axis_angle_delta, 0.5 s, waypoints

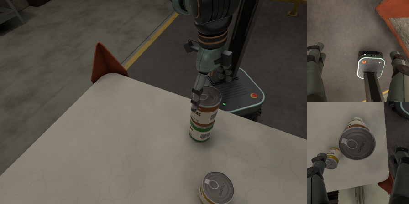R 518 -515 944, 10 9 -99, -50 87 2, 126, tips 0 -73 146, 12 72 147, -12 73 147. L 657 237 906, 0 0 -100, 0 -100 0, 126, tips 0 75 145, 12 -74 147, -12 -74 147. Camera 808 -714 1322, -62 7 -78, 25 96 -11

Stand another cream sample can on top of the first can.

right position: -3.6 0.3 7.9; rotation: 0.64 0.77 0.02 0.1; thumb: 0.0 -0.2 -0.1; index: 0.0 0.2 -0.1; middle: 0.0 0.0 0.0
left position: 0.0 0.0 0.0; rotation: -0.65 -0.76 -0.02 0.1
